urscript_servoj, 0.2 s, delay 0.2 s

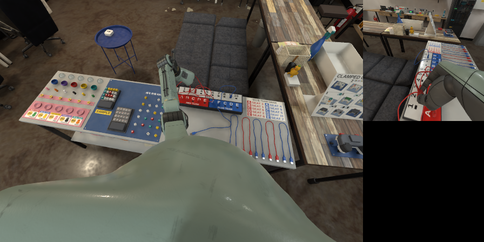R joints -22 39 60 -35 -89 124, 784 141 186, 47 14 -87, -5 -98 -19, 1, tips 19 41 148, 22 70 150, 8 54 76, -14 51 68. Torso joints 690. Base. Camera 92 14 921, 45 11 -88, 23 -97 0
servoj([-0.3760, 0.6875, 1.0395, -0.6043, -1.5545, 2.1584])
rq_move(252)
set_thumb([0.019, 0.041, 0.148])
set_index([0.022, 0.070, 0.150])
set_middle([0.008, 0.054, 0.076])
set_ring([-0.014, 0.051, 0.068])
set_torso([0.690])
set_base([0.000, 0.000, 0.0000])

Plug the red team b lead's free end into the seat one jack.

servoj([-0.3760, 0.6894, 1.0488, -0.6043, -1.5635, 2.1510])
rq_move(255)
set_thumb([0.020, 0.049, 0.146])
set_index([0.023, 0.062, 0.148])
set_middle([0.008, 0.054, 0.077])
set_torso([0.675])
set_base([0.000, 0.000, -0.0001])
